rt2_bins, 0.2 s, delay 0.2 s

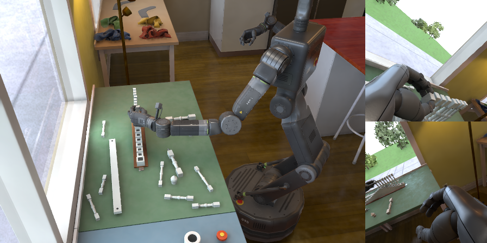R 372 -293 1077, -22 84 -50, 97 25 0, 24, tips 15 27 124, 24 66 125, 6 66 125, -10 40 66, -22 39 59. L 551 537 976, 71 -68 -16, -70 -71 -8, 10, tips 15 -34 124, 24 -59 125, 7 -59 125, -10 -40 61, -21 -40 55. Base. Camera -415 1511 1893, 46 -66 -59, -82 -58 0

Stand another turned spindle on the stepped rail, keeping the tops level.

0 128 128 128 128 128 128 190 128 128 128 128 128 128 128 128 128 128 128 128 128 128 128 128 130 127 121 128 128 255 128 128 128 128 128 128 128 128 128 128 128 128 128 128 128 128 128 128
